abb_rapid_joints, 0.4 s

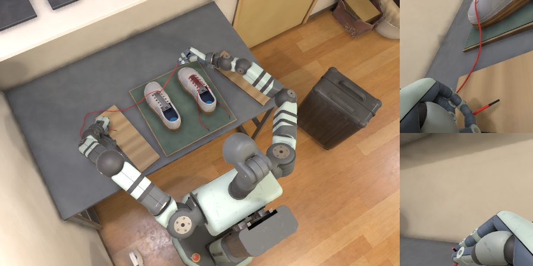R joints 68 47 120 83 25 -6 -48, 661 -125 976, 16 88 -45, 96 -4 27, 0, tips 10 35 106, 14 43 105, 5 37 56, -8 35 50. L joints 118 21 -7 77 -31 -14 -44, 609 277 798, 3 -3 -100, -80 60 -4, 0, tips 15 -34 90, 16 -44 91, 5 -38 53, -8 -36 47. Torso joints 639. Base. Camera -30 280 2260, 27 -23 -94, -51 -86 6
T_ROB_R: MoveAbsJ [68.3,47.2,119.6,83.2,25.0,-6.1,-47.8], vmax, fine, tool0;
T_ROB_R: g_MoveTo 0.0;
T_ROB_R: Set_thumb [10.4,34.8,105.7];
T_ROB_R: Set_index [14.0,43.0,105.4];
T_ROB_R: Set_middle [5.0,37.2,56.4];
T_ROB_R: Set_ring [-8.5,35.0,50.2];
T_ROB_L: MoveAbsJ [117.8,20.7,-7.3,77.2,-31.1,-13.8,-44.4], vmax, fine, tool0;
T_ROB_L: g_MoveTo 0.0;
T_ROB_L: Set_thumb [15.1,-33.8,90.0];
T_ROB_L: Set_index [16.0,-44.0,90.7];
T_ROB_L: Set_middle [5.4,-37.6,52.5];
T_ROB_L: Set_ring [-8.4,-35.9,46.9];
Set_torso [638.5];
Set_base [0.0,0.0,0.0];

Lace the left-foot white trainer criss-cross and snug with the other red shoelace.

T_ROB_R: MoveAbsJ [75.9,44.4,111.1,68.1,28.9,-25.0,-65.5], vmax, fine, tool0;
T_ROB_R: Set_thumb [12.7,44.2,103.4];
T_ROB_R: Set_index [14.9,35.9,103.4];
T_ROB_R: Set_middle [5.0,36.3,56.1];
T_ROB_R: Set_ring [-8.5,34.9,50.3];
T_ROB_L: MoveAbsJ [119.7,16.0,-2.8,75.8,-27.1,-13.1,-37.3], vmax, fine, tool0;
T_ROB_L: Set_thumb [15.1,-41.8,86.1];
T_ROB_L: Set_index [17.0,-37.0,87.7];
T_ROB_L: Set_middle [5.4,-37.4,52.5];
T_ROB_L: Set_ring [-8.4,-36.0,46.9];
